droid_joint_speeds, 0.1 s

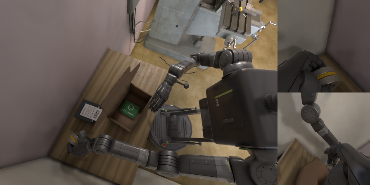R joints -3 36 -18 138 -121 44 143, 336 -62 169, 47 43 -77, 23 78 58, 96, tips 15 -12 123, 21 106 124, 4 106 125, -13 107 122, -28 104 102. L joints 56 3 -25 45 -3 -49 91, 763 149 116, 51 -45 -73, -62 -78 4, 36, tips 15 -23 124, 20 -76 126, 4 -72 125, -12 -71 122, -27 -73 109. Torso joints 336. Base. Camera 493 125 869, -8 -33 -94, -99 -4 10

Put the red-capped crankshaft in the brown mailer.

[0.01, 0.00, 0.00, -0.01, 0.00, 0.00, 0.00, 0.00, 0.000, 0.000, 0.000, 0.000, 0.000, 0.000, 0.000, 0.000, 0.000, 0.000, 0.000, 0.000, 0.000, 0.000, 0.000, 0.23, 0.00, 0.08, 0.32, 0.41, -0.42, -0.51, 0.78, 0.000, 0.000, 0.000, 0.000, 0.000, 0.000, 0.000, 0.000, 0.000, 0.000, 0.000, 0.000, 0.000, 0.000, 0.000, -0.001, 0.000, 0.000, 0.00]
